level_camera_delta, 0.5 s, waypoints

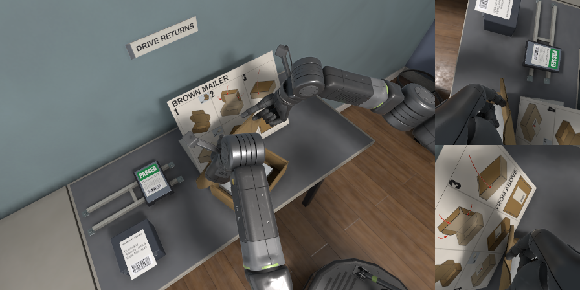R 56 583 500, -83 56 -6, 47 74 48, 40, tips 18 7 127, 14 81 127, 6 44 69, -10 41 61, -21 40 55. L -55 586 368, -7 55 83, 39 -75 53, 62, tips 15 6 124, 15 -98 125, 6 -43 74, -10 -40 66, -22 -39 60. Base. Camera 1644, -7 82 56, 100 8 0

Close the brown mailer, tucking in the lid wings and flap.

R508527490518464504511t497494499i501510499m501500496r500500496l500500497 L509525491500535518497t500497501i500501501m500500500r500500500l501500500 B500500500
